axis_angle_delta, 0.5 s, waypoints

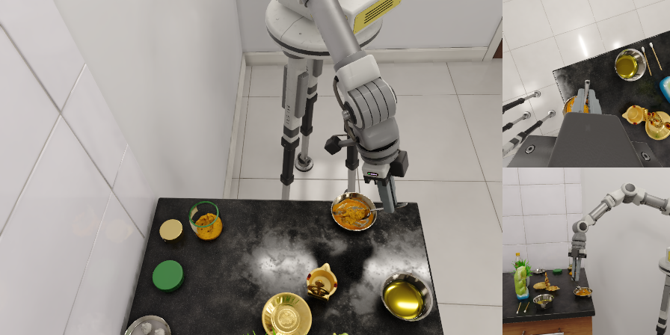R 384 534 999, -9 31 -95, 94 35 2, 7. Camera 805 699 1677, -34 -49 -80, -75 65 -8

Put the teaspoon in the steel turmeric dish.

position: 1.4 -3.3 1.2; rotation: 0.92 0.38 0.00 20.2; gripper: 0.0
